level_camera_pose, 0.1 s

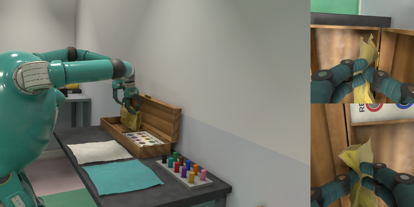R -99 367 1578, 17 98 11, -86 21 -47, 0, tips 0 -11 143, 12 4 145, -12 6 146. L -191 346 1718, 14 99 7, 87 -15 47, 0, tips 0 10 143, 12 -1 145, -12 -1 145. Base. Camera 508, 1 19 98, 100 -6 0
R475592645517598511414521453000t500500500i500500500m500500500 L452587680514599507587485547000t500500500i500500500m500500500 B500500500

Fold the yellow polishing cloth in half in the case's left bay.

R476593645518598511414522453000t500518491i500485492m500483491 L455587681515598508586483547000t500481490i500517491m500514493
